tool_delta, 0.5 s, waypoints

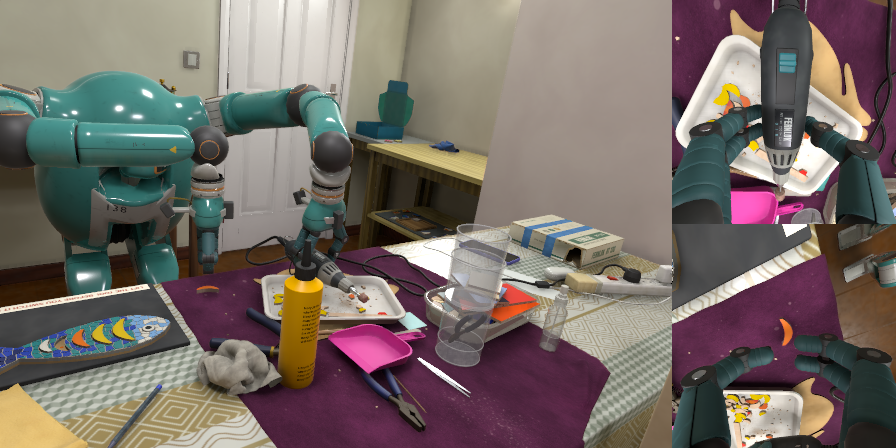R -204 398 837, 3 100 -1, -26 1 97, 20, tips 0 -19 129, 12 18 130, -12 18 130. L 8 375 857, 0 98 19, 73 -13 67, 39, tips 0 28 145, 12 -29 147, -12 -28 146. Base. Camera 450, 3 32 95, 99 -11 0

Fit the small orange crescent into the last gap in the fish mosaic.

R500500526500501494501t500500500i500500500m500500500 L501500498500500500485t500468486i500528491m500526491 B500500500
